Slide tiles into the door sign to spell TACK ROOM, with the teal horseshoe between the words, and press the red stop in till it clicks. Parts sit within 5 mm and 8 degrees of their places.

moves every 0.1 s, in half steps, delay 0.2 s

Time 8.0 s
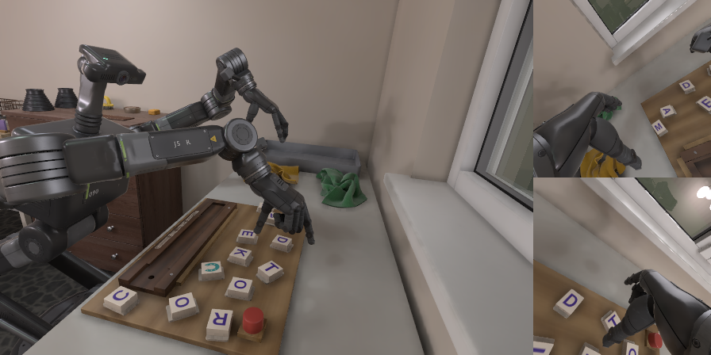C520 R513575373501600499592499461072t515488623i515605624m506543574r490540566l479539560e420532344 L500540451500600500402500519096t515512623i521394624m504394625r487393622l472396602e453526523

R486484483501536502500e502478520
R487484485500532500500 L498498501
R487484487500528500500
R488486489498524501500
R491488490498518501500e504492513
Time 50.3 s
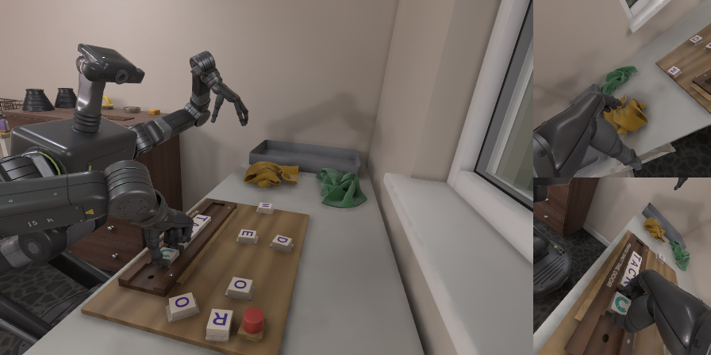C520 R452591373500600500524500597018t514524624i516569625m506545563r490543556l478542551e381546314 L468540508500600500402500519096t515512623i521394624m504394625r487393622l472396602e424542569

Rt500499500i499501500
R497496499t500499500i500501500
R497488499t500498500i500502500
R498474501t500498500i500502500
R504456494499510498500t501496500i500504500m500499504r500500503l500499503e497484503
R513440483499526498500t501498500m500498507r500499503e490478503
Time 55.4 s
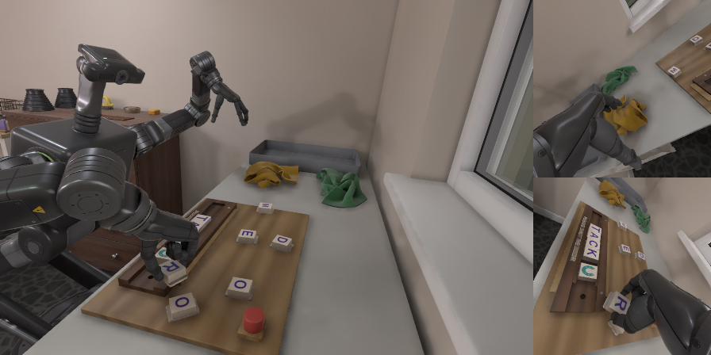C520 R458581352501600499553500585017t516524624i515569625m506543564r490541557l479540552e374546312 L468540508500600500402500519096t515512623i521394624m504394625r487393622l472396602e424542569

R461526528501462502500m500501499r499501499
R479526513501482502500t501515496i502485496m500501499r500502499l500501499
Rl500501500
R496502501
Rt501517496i503483495
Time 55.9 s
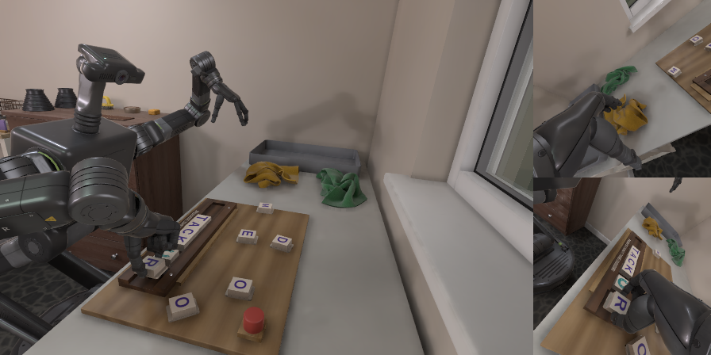C520 R449586358501600500524500597019t516523624i515569625m506545563r490543556l478541551e374549312 L468540508500600500402500519096t515512623i521394624m504394625r487393622l472396602e424542569

Rt501518496i503482495
Rt501519495i503481494
R496502501500498500500t501520495i502480494
R494508502500496500500
R496512501t501521494e501498502
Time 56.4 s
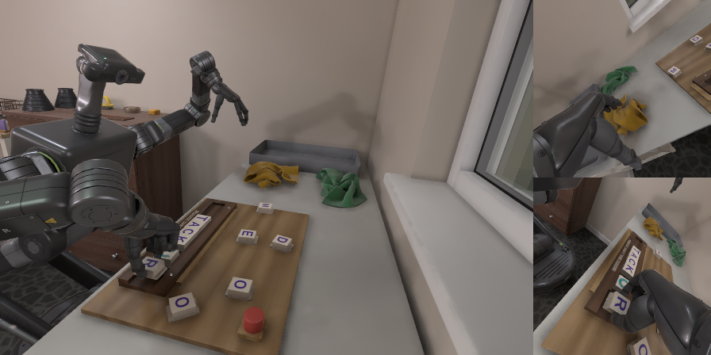C520 R449587358500600500523500597018t515523624i516568625m506545562r490543556l478542551e374549312 L468540508500600500402500519096t515512623i521394624m504394625r487393622l472396602e424542569

R498512501e498498501
R499512503i503481494e500500500
R499512503t501520495e502502499
R501508510
R502502520
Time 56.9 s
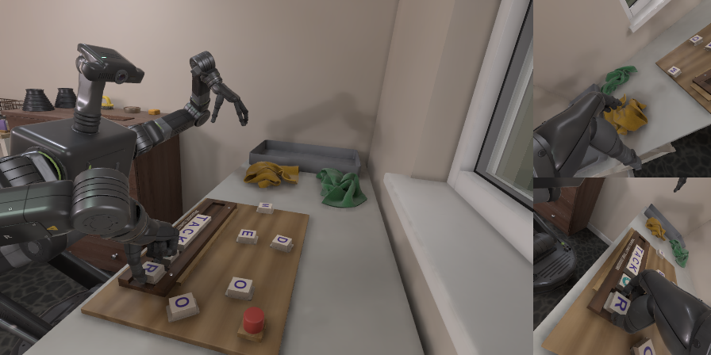C520 R449591359500600500522500598018t515523624i515568625m506545562r490543556l478542551e374549312 L468540508500600500402500519096t515512623i521394624m504394625r487393622l472396602e424542569

R507502534
R510502543500502500500
R511502547
R509502546
R507500535
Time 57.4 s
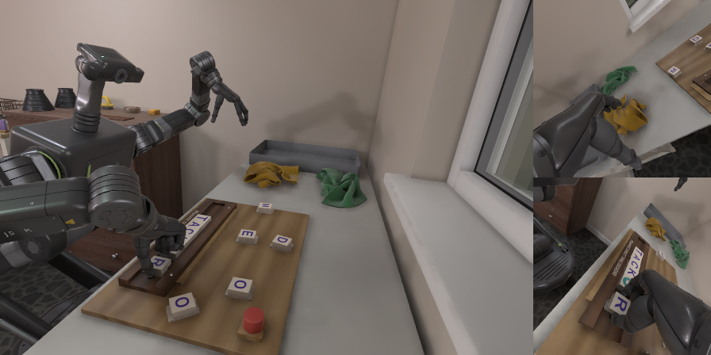C520 R451591367500600500523500597019t515523624i515568625m506545562r490543556l478542551e378548313 L468540508500600500402500519096t515512623i521394624m504394625r487393622l472396602e423542569

R504500526500502500500
hold
R500500506
hold
hold
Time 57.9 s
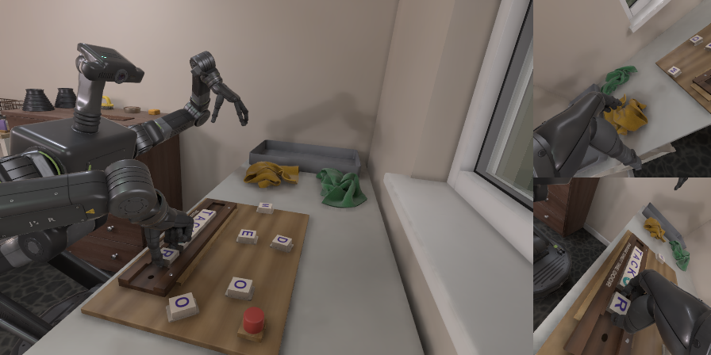C520 R452591373500600500524500597019t515523624i515568625m506545562r490543556l478542551e381547314 L468540508500600500402500519096t515512623i521394624m504394625r487393622l472396602e423542569

hold
R498500501t500511498i501490498
Rt500501500i500499500
R498498501t500499500i500501500
R498496501t500499500i500502500
R498484501t500499500i500502500e501490504
R502468499t500498500i500503500e504486505
R520454489500498500500t500492500i500508500m500499504r500498504l501498502e518476511
R542456480t500491499i500510500m500498507r500499503l501497503
R568466469500498500500m500498508r500498507l500498505
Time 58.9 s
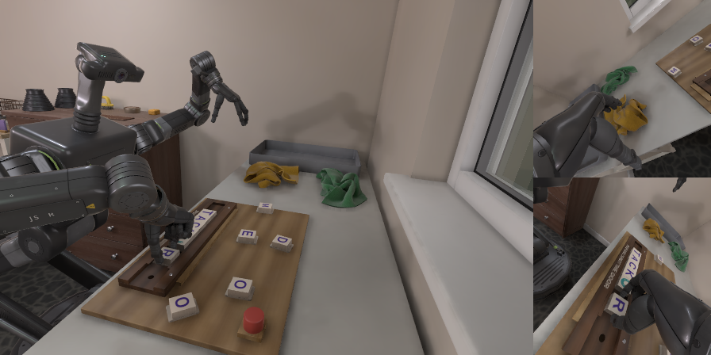C520 R453587372500600500524500597024t515519625i515572625m506545563r490543556l478542551e382544315 L467540508500600500402500519096t515512623i521394624m504394625r487393622l472396602e424542569

R581486463500496500500t500497500m500500506r500500504l500499504
R587496459i500502500m500501505r500500504
R590498460499496498500r500500502l501500502e576494538
R590498460499496498500m500500502r500500502e578496546
R586500461l501500502e583498553
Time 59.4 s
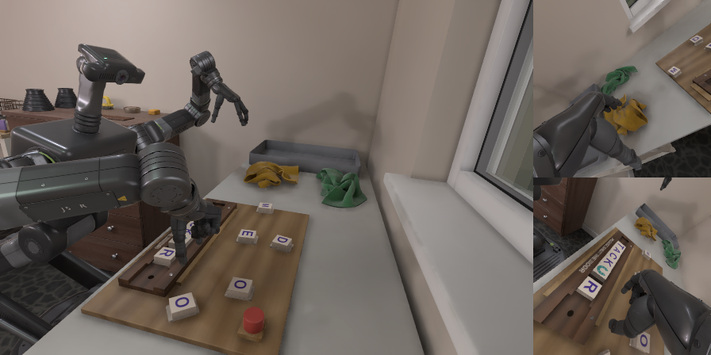C520 R472581364500600501521500598036t514511624i515581625m506544573r490542563l478539557e399541322 L468540508500600500402500519096t515512623i521394624m504394625r487393622l472396602e424542569

R580512463499498498500r500499501l500500502
R565524468497498499500r500499501
R540532481r500499501
R514530491
R499518498
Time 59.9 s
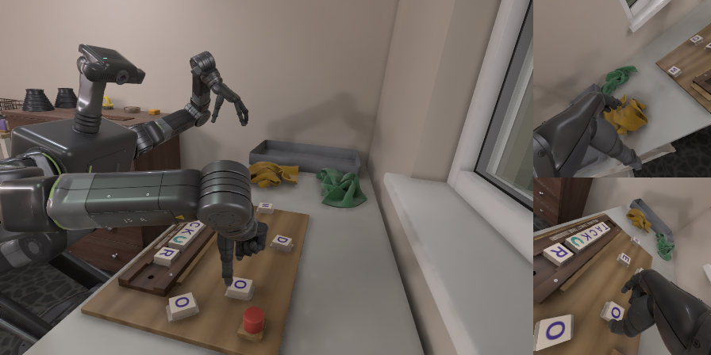C520 R493585354500600500518500598037t515511625i515582625m506544574r490541565l479539559e416544334 L468540508500600500402500519096t515512623i521394624m504394625r487393622l472396602e424542569

hold
R498498501
hold
hold
R496518499t500505500i500494500
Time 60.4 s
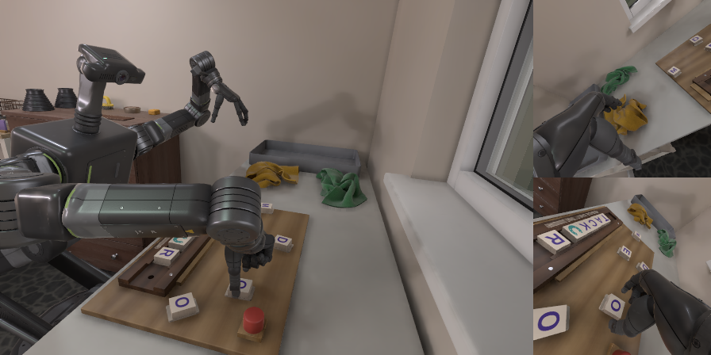C520 R494588354500600500519500598037t515511625i515582625m506544574r490540566l479539560e417545334 L468540508500600500402500519096t515512623i521394624m504394625r487393622l472396602e424542569

R493534498t500511500i500489500
R495528497t500511500i500488500
Rt500511500i500495500
Rt500503500i500495500
R498496501t501504499i501493499
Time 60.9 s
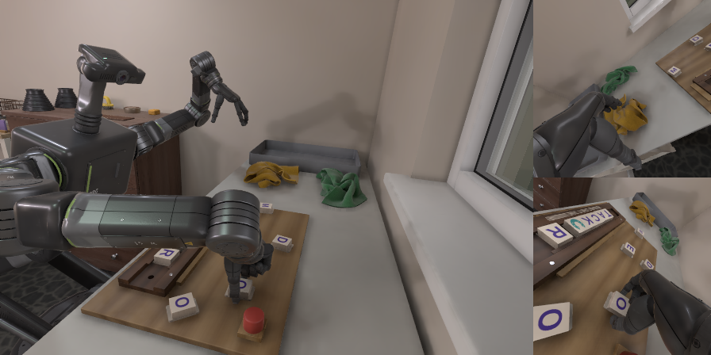C520 R493593354500600500519500598021t515521625i515571625m506543574r490540566l479539560e416548333 L468540508500600500402500519096t515512623i521394624m504394625r487393622l472396602e424542569

Rt502519494i503477493m500500498r500500498l500501498
R498494501t504534488i506467487m500500497r500500497l501500497
R498480501t503533488m500500497l501501497
R496464501500504500500i506469488m500500497r500500497l501501497e499482504
R492454501500526500500t503530489i506471489m500500497r500500497e479470486
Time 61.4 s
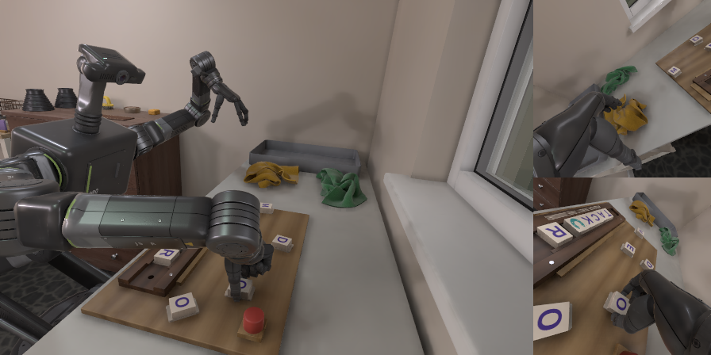C520 R494593354500600500519500598017t515524624i514568625m506543572r490540563l479539557e416547333 L468540508500600500402500519096t515512623i521394624m504394625r487393622l472396602e424542569

R487454500500550500500t502528491i505472490m500500497l500500498e445466466
R477462499502566499500t502524492i501475491m500500497r500500497l500500498e425472451
R469474502502570499500t508528491i493470488m500500497l500500498e419474451
R463484504500572500500t510528491i501471489m500500497r500501497l500501498e420474461
R462488506500572500500t507526492i503474491m500500497l500501498e425474470
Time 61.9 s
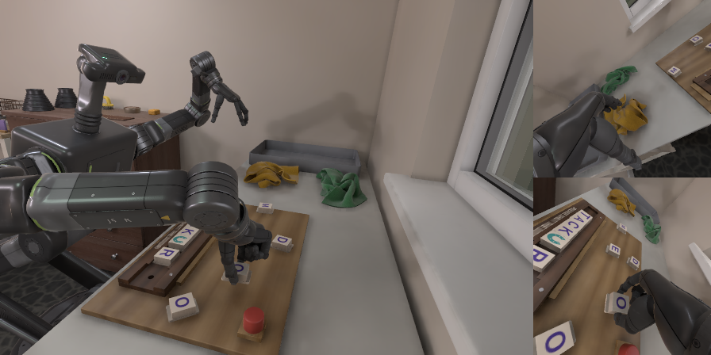C520 R490583354500600500553500585017t512524624i517569625m506543567r490540559l479540554e402540324 L468540508500600500402500519096t515512623i521394624m504394625r487393622l472396602e424542569

R459496505502574499500t504523494i503478493m500501498e431478476
R461494504502574499500t501520494i502480494m500501498r499501499l500501499e441486481
R461496504500572500500t501519495i502481495m500501499e457500485
R462498506500574500500t500518495i502482495r500501499e468508487
R462496506500574500500t500517496i503482495r500502499e481502494
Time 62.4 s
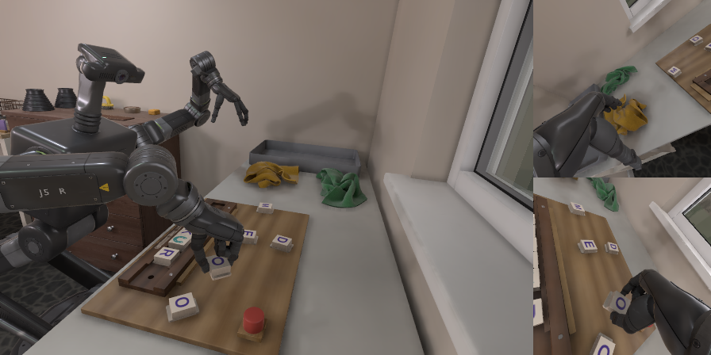C520 R481581355500600500593500536018t517524624i515569625m506544563r490542557l478542551e385535318 L468540508500600500402500519096t515512623i521394624m504394625r487393622l472396602e424542569

R461498504500574500500e491496499
R461496504500572500500e506494504
R461498504500574500500t500519495i502481494e515490508
R463498504501574502500e524478515
R463498504501574502500e528468520
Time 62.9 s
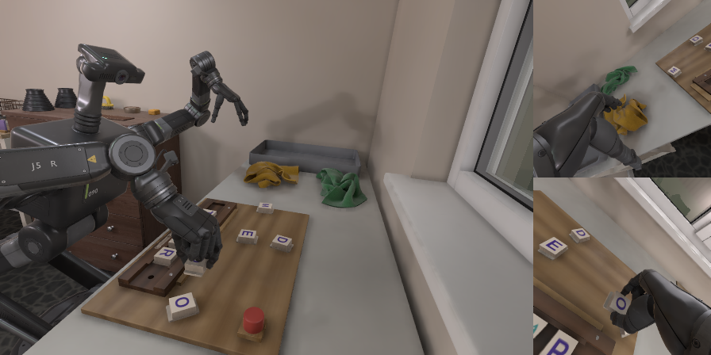C520 R471581356501600500596499471018t517523624i515569625m506545563r490543556l478542551e382535317 L468540508500600500402500519096t515512623i521394624m504394625r487393622l472396602e424542569

R461498504499574503500e536466526
R461498504499572503500e537466528
R459498505501574502500t501520494i504480494e538466532
R459500505501574502500
R461502504501574502500e537468534
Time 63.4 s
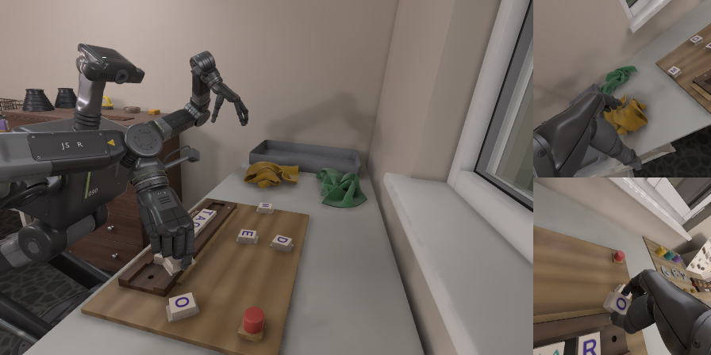C520 R462581357501600500559499419018t516523624i515568625m506545563r490543556l478542551e390527323 L468540508500600500402500519096t515512623i521394624m504394625r487393622l472396602e424542569

R461504504501574504500t501522494i503478493e535470535
R461506504501574504500t501524493i502476492e533480531
R463512504501570502500i502475492e531492524
R473522502501552502500
R484528501501532502500i504477492
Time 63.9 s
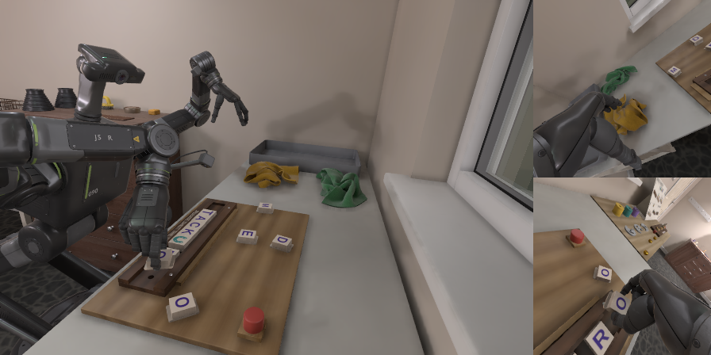C520 R452583358501600500497500400018t515524624i515568625m506545563r490543556l478542551e397522330 L468540508500600500402500519096t515512623i521394624m504394625r487393622l472396602e424542569

R492520501501516502500t501522494i504478493
R496506499501506502500t501520495i504480494
R497498499t501519495i503481494
hold
hold
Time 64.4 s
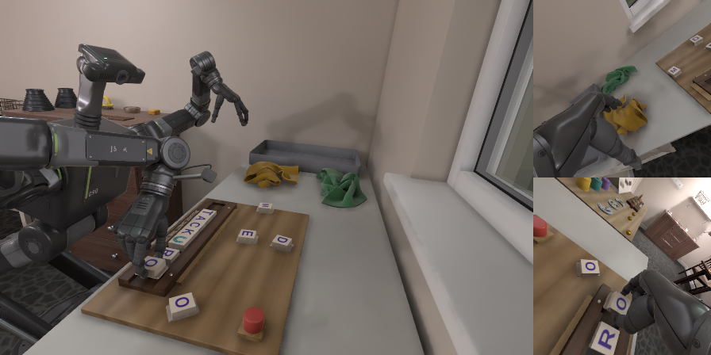C520 R449587358500600500476500403018t515523624i516568625m506545563r490543556l478542551e400523331 L468540508500600500402500519096t515512623i521394624m504394625r487393622l472396602e424542569

R496502499500502500500
R494504500
R494508500500502500500
R496512499
R497514499
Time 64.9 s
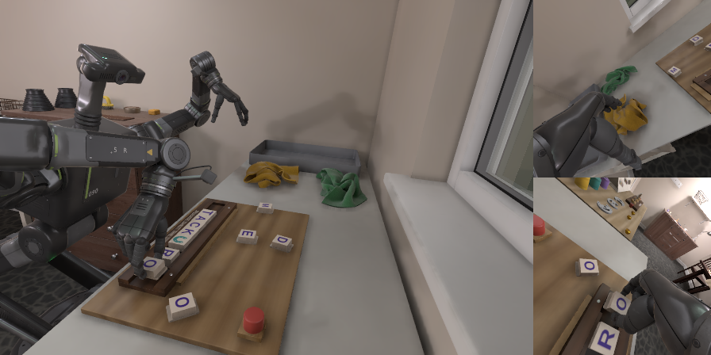C520 R449588358500600500475500403018t515523624i515568625m506545563r490543556l478542551e400523331 L468540508500600500402500519096t515512623i521394624m504394625r487393622l472396602e424542569

R498514501
R501508508
R504502520
R507498534
R507498542t501521495i503480494
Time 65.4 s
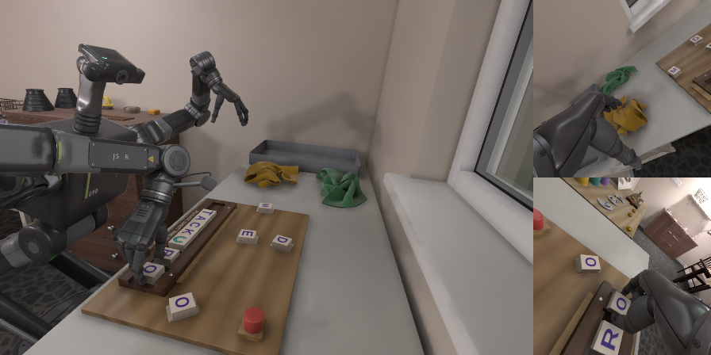C520 R449591359500600500474500403018t515523624i515568625m506545563r490543556l478542551e402524332 L468540508500600500402500519096t515512623i521394624m504394625r487393622l472396602e424542569

R511500545500498500500e526476536
R510500543e525468544
R507498534t501519495i503481494e518476534
R504498524
hold
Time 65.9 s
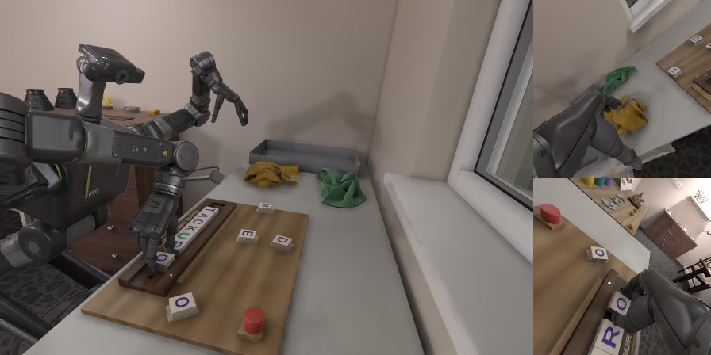C520 R451591370500600500475500403018t515523624i515568625m506545563r490543556l478542551e409519341 L468540508500600500402500519096t515512623i521394624m504394625r487393622l472396602e424542569

R499500503
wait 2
Rt501520495i503480494
R497498499t501510498i502490498
Rt501500500i500499500
R497496499t500499500i500501500
Rt500499500i500501500
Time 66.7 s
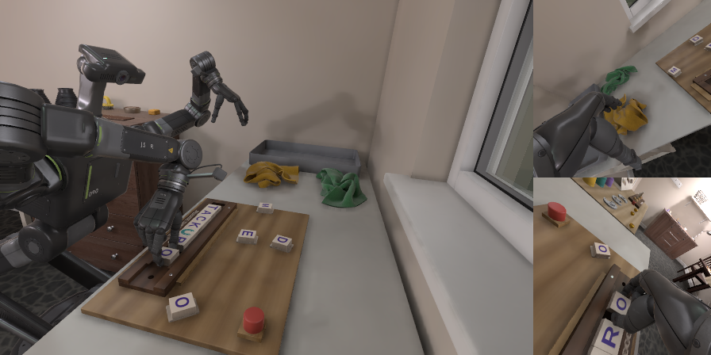C520 R452591372499600500475500403019t515522624i515569625m506545563r490543556l478542551e410519342 L468540508500600500402500519096t515512623i521394624m504394625r487393622l472396602e424542569

R500488500t500498500i500502500
R500474500t500497500i500502500
R504460488499492498500t500492500i500509500m500499504r500498503l501498502
R515454468500478500500t500491500i500510500m500498507r500499503l500499503
R528460444500464500500m500498507r500498506l501498506
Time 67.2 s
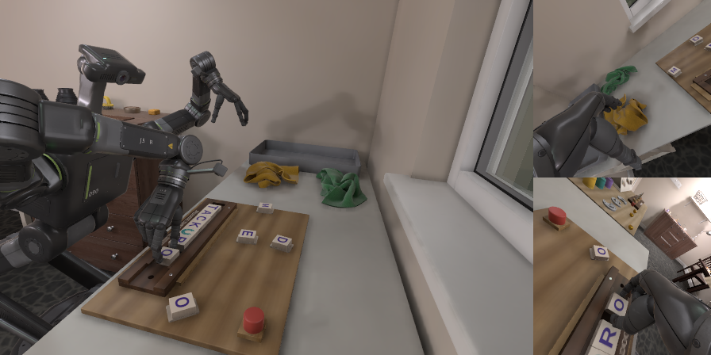C520 R453586372500600500477500403026t515518624i515574625m506544564r490543556l478541552e408517341 L468540509500600500402500519096t515512623i521394624m504394625r487393622l472396602e424542569

R538478424500452500500t500497500m500500506l500500504
R545494414499448498500m500501505l500500502e452522449
R548498410499446498500r500500502l500500502e450526449
R544506416499446498500r500500502e456540449
R540518424499450498500r500500502e462556447
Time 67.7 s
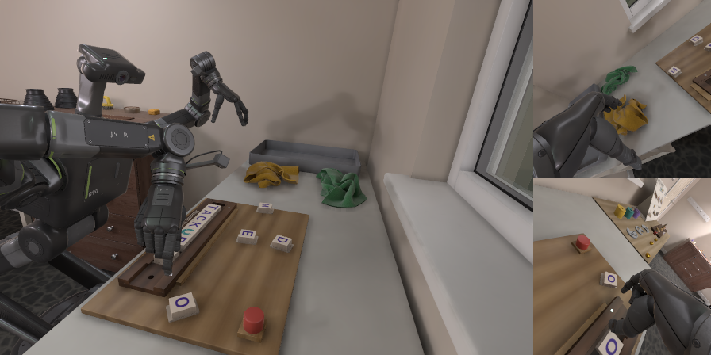C520 R463581353500600500517500402036t515511624i515581625m506543574r490541563l478540557e397521330 L468540508500600500402500519096t515512623i521394624m504394625r487393622l472396602e424542569

R529530442499462498500r500500502l500500501e474552460
R515534470499478498500
R504526492
R498512501r500499501l501499501
hold
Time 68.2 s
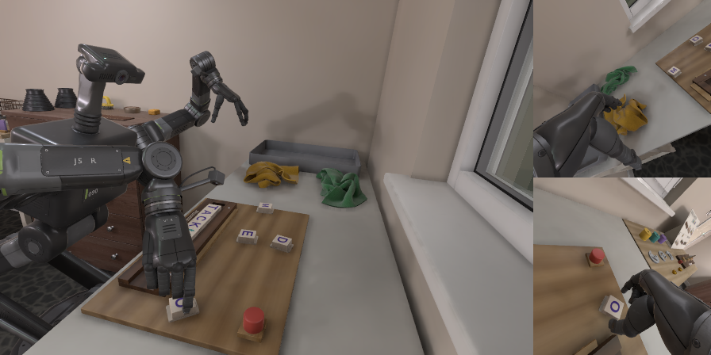C520 R469588341500600500544500410036t515511624i515581625m506544574r490541565l478540559e391531322 L468540508500600500402500519096t515512623i521394624m504394625r487393622l472396602e424542569

hold
R498518501t500503500i500497500
R496534501t500508500i500492500
R496528499t500512500i500488500
R497508499t500511500i500489500
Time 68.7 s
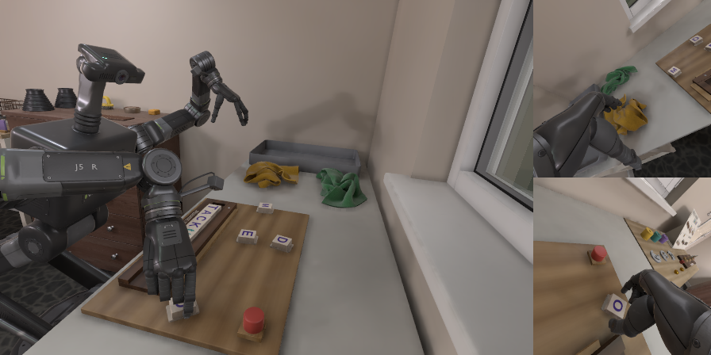C520 R469592341500600500544500410032t515514625i515578625m506544574r490540566l479539560e391533321 L468540508500600500402500519096t515512623i521394624m504394625r487393622l472396602e424542569

Rt500505500i500495500
Rt500499500
Rt501513497i502485496m500500499r500500499l500500499
R498494501t502528491i504472490m500500497r500500497l500500497
R498480501t503533488i505468487l501500497
R498464501500496500500t503530490i505471489m500500497r500500497
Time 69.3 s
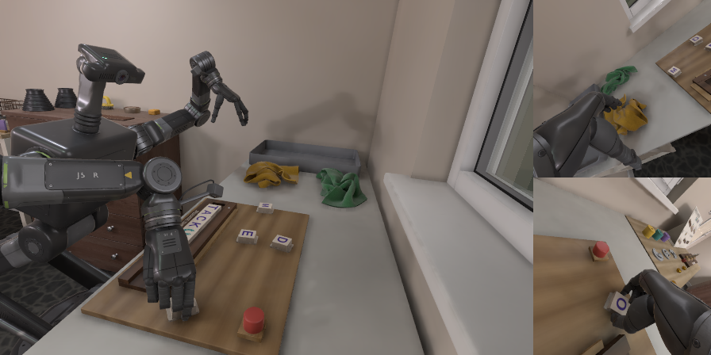C520 R469593341500600500544500410018t515523624i515569625m506544573r490540566l479539559e391533321 L468540508500600500402500519096t515512623i521394624m504394625r487393622l472396602e424542569

R496458501500472500500m500500497r500500497l501501497
R495460504500448500500t503527491i502472489m500500497e456522474
R487468506500434500500t504525492i500473490m500500497r500500497l500500498
R482474510500430500500t505524493i500475491m500500497r500500497l500500498
R478480516500428500500t505523493i502476492m500500497l500500498
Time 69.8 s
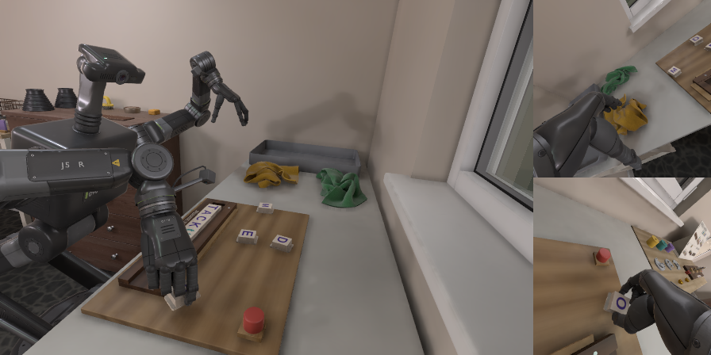C520 R469585342500600500565500424017t514524624i518569625m506544568r490540561l479540555e383536317 L468540508500600500402500519096t515512623i521394624m504394625r487393622l472396602e424542569

R477486520500428500500t503521494i504479494m500500497r500501498l500501498
R475492521502426499500t501519495i503481495m500500497r500501498
R475494521502426499500t500518495i502482495m500501498l500501499e453530486
R475496519500428500500t500517496r499501499l500501499e463522491
R473496519500428500500t501516496i503482495e470520493
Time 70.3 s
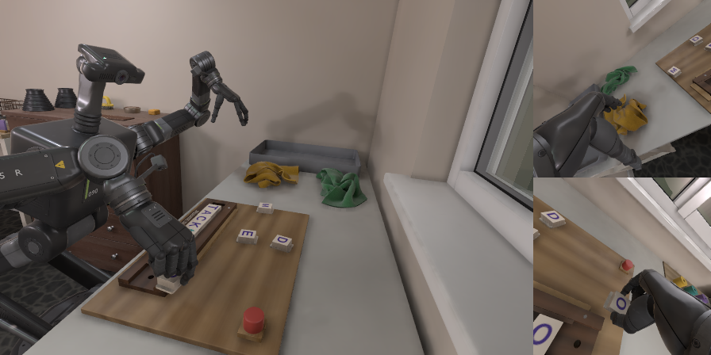C520 R463582347500600500598500479018t516524624i515569625m507544564r490541557l479540552e370545312 L468540508500600500402500519096t515512623i521394624m504394625r487393622l472396602e424542569

R473498521502428499500t501516496r500502499l500501499e479522494
R475498521502426499500e489512497
R475500521500428500500t501518496i503481495
R473500521500428500500t501519495i503480494
R473502521500426500500r499501500
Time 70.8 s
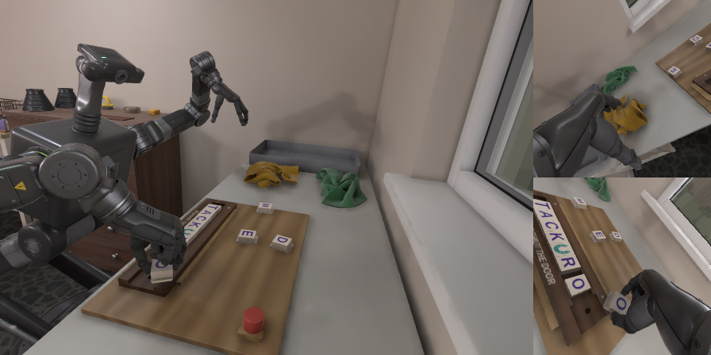C520 R457581352500600500590500543018t516523624i515569625m506545563r490543556l478542551e365548311 L468540508500600500402500519096t515512623i521394624m504394625r487393622l472396602e424542569

R475502519500426500500
R477508518500426500500
R478514518500430500500
R485520513500446500500e529494505
R490524508500464500500e520494504
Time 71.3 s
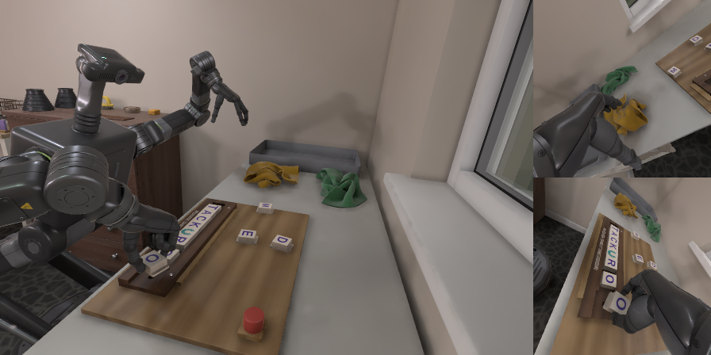C520 R451583357500600500545500589018t516523624i516568625m506545563r490543556l478542551e371549311 L468540508500600500402500519096t515512623i521394624m504394625r487393622l472396602e424542569

R495516504500482500500
R496506501
hold
R497498499500500500500
hold
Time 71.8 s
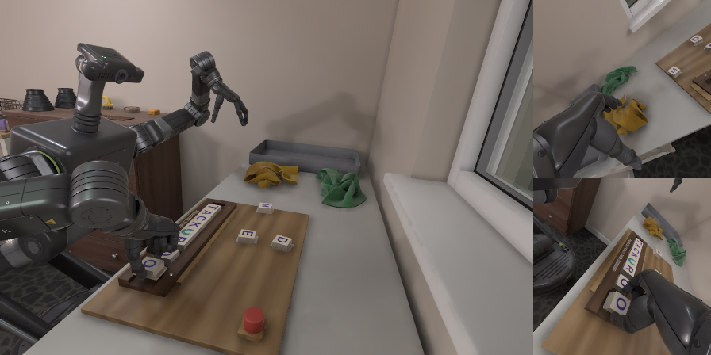C520 R449587358500600500524500597018t516523624i516568625m506545563r490543556l478542551e374548312 L468540508500600500402500519096t515512623i521394624m504394625r487393622l472396602e423542569

hold
R498500501500502500500
R497504503500504500500
R497508503
R496512501
R498514501
R499512503
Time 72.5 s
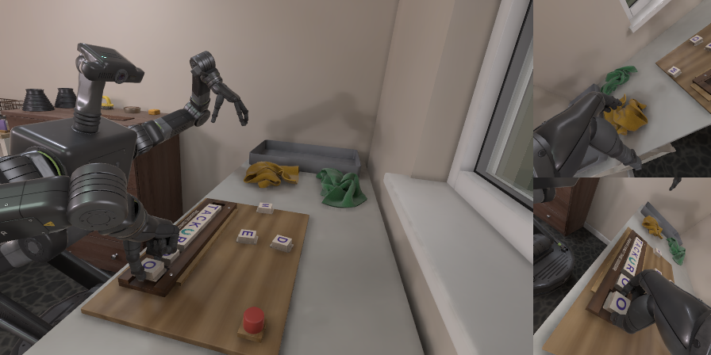C520 R449589359500600500526500597018t516523624i516568625m506545563r490543556l478542551e373549312 L468540508500600500402500519096t515512623i521394624m504394625r487393622l472396602e423542569

R502506514
R505502528
R507500542
R510500549500498500500t502521494i502480494
R511500545
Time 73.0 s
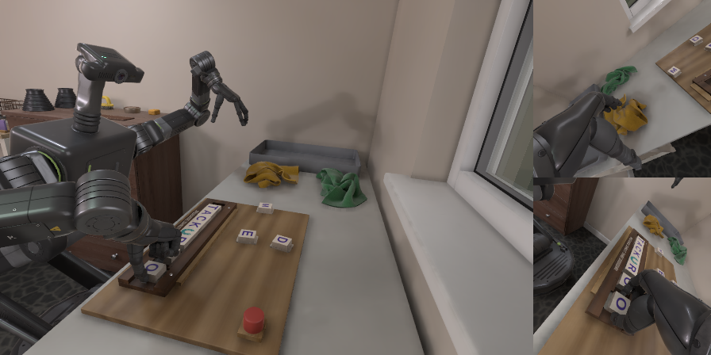C520 R450591362500600500526500597018t516523624i516568625m506545563r490543556l478542551e375549312 L468540508500600500402500519096t515512623i521394624m504394625r487393622l472396602e423542569

R507500535
R502500520
hold
hold
hold
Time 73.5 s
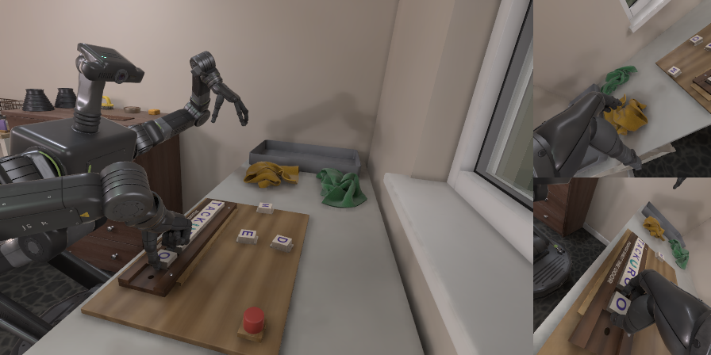C520 R452591371500600500525500597018t516523624i515568625m506545563r490543556l478542551e380547313 L468540508500600500402500519096t515512623i521394624m504394625r487393622l472396602e423542569

R498498501t500510498i501490498
Rt500499500i500499500
R498496501i500501500
R498494501t500499500i500502500
R498478501t500499500i500502500e501488504
R501462504t500498500i500503500e507478508
R517452526500498500500t500492500i500508500m500499504r500498503l500499503
R538458553500496500500t500492500i500510500m500499507r500499503
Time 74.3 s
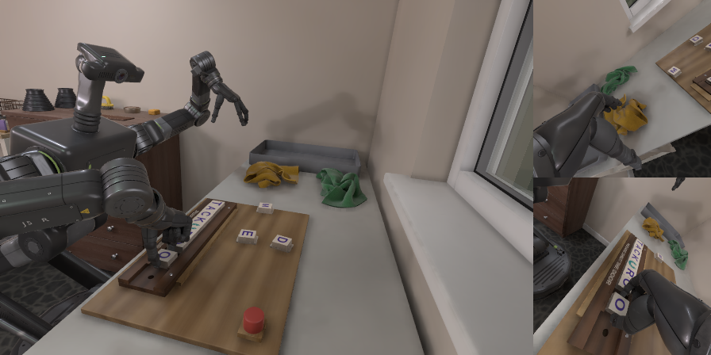C520 R452587371500600500525500597023t516520624i515571625m506545563r490543556l478542551e380545314 L468539508500600500402500519096t515512623i521394624m504394625r487393622l472396602e423542569

R556470574500496500500i500508500m500498507r500498506l501498506
R562488587500496500500t499497500m500500506l500499503e591468548
R563498591500496500500m500500504r500500504l500500503e594472555
R566498592499496498500m500501503r500500502l500500502e589478559
R565496590501496497500r500500502e584482565
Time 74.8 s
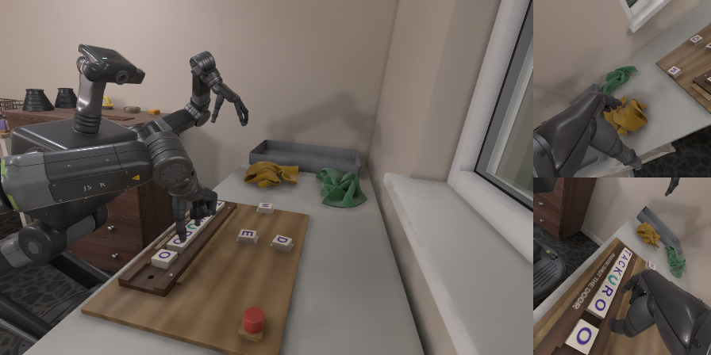C520 R466581389499600500521500598036t515512624i515581625m506543572r490541563l478540556e399537324 L468540508500600500402500519096t515512623i521394624m504394625r487393622l472396602e424542569

R565498590501494497500r500500502
R565500588r500500502l501500501
R565498588499496498500r500499501e576498583
R565498588499496498500r500499501e572500590
R565496588501494497500l500499501e568504598
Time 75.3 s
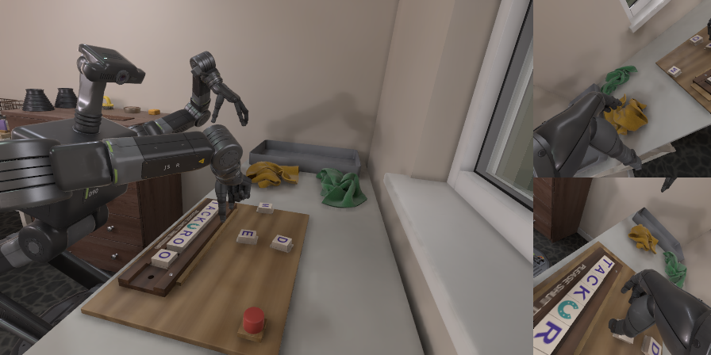C520 R484581413499600500517500599036t515511624i515581625m506544574r490541566l479540559e421535343 L468540508500600500402500519096t515512623i521394624m504394625r487393622l472396602e424542569

R565498590
R565498588501496497500
R560510581499496498500
R553520571499496498500
R531530544
